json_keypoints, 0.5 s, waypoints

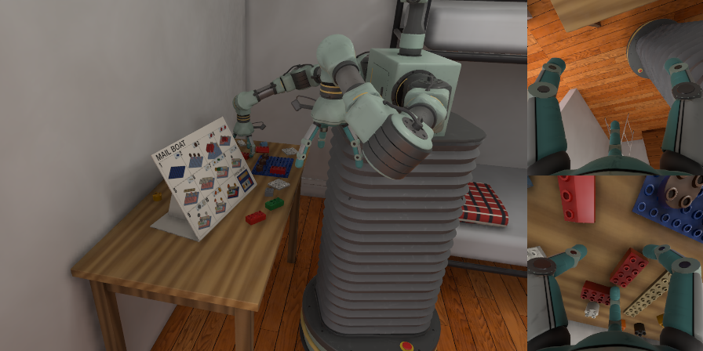R 522 -501 25, -1 -5 -100, 38 92 -5, 89, tips 0 -53 146, 45 26 146, -46 26 146. L 300 286 343, 0 0 -100, 0 -100 0, 142, tips 0 82 147, 71 -41 147, -71 -41 147. Base. Camera 482 1143 714, -3 -90 -44, -100 2 2
{"right": {"points": [523.6, -494.9, 145.2, 501.1, -551.0, 28.1, 542.5, -450.2, 22.7], "thumb": [0.0, -53.0, 146.3], "index": [45.2, 26.1, 146.3], "middle": [-45.6, 26.0, 146.3]}, "left": {"points": [300.0, 285.2, 463.0, 300.0, 204.6, 342.7, 300.1, 366.7, 343.3], "thumb": [0.0, 82.0, 146.6], "index": [71.1, -41.1, 146.5], "middle": [-71.1, -41.0, 146.5]}, "base": [0.0, 0.0, 0.000]}

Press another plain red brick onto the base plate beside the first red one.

{"right": {"points": [523.9, -495.9, 145.1, 505.9, -539.8, 27.1, 537.6, -461.7, 23.3], "thumb": [0.0, -40.4, 146.4], "index": [33.3, 18.9, 145.9], "middle": [-33.6, 19.8, 145.9]}, "left": {"points": [299.9, 286.8, 462.9, 299.7, 205.6, 343.0, 299.7, 367.7, 342.8]}, "base": [-0.1, 0.0, -0.001]}
